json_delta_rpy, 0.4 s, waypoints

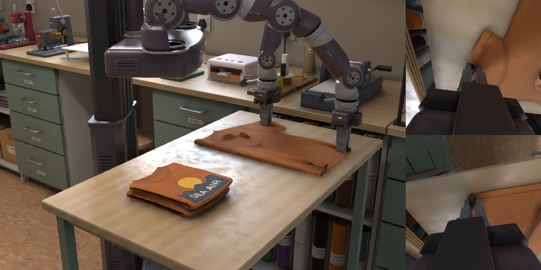R 580 -101 14, 1 0 -100, -52 -85 -1, 13. L 358 127 15, 0 0 -100, -53 -85 0, 12. Base. Camera 271 -1527 578, -8 93 -35, 100 8 -1

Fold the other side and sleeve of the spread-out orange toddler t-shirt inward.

{"right": {"position": {"x": -1.8, "y": -2.2, "z": -2.0}, "rotation": {"roll": 0.2, "pitch": 0.0, "yaw": -0.2}, "grip": 0.05}, "left": {"position": {"x": -1.8, "y": -2.2, "z": -2.0}, "rotation": {"roll": 0.1, "pitch": -0.1, "yaw": -0.1}, "grip": 0.05}, "base": {"forward": 0.1, "left": 0.2, "turn_left": 0.0}}
